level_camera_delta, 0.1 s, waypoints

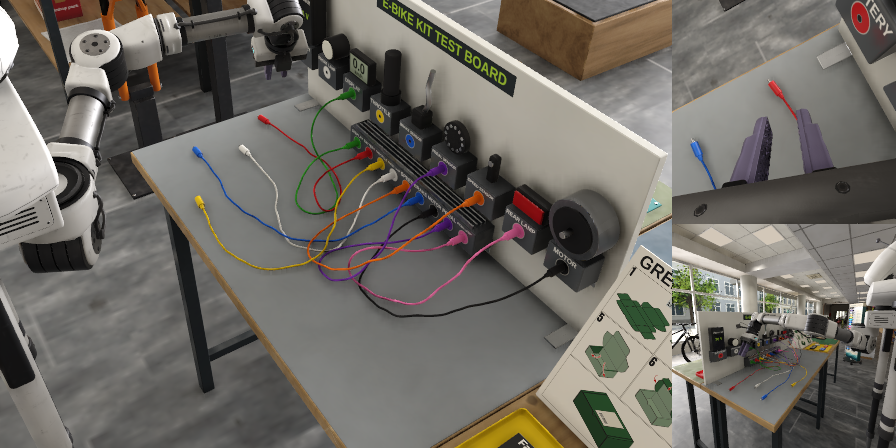R -132 859 1466, -15 87 47, 95 0 30, 25. Base. Camera 1036, 0 67 75, 100 0 0

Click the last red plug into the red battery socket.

R478514515500481501500 B500500500
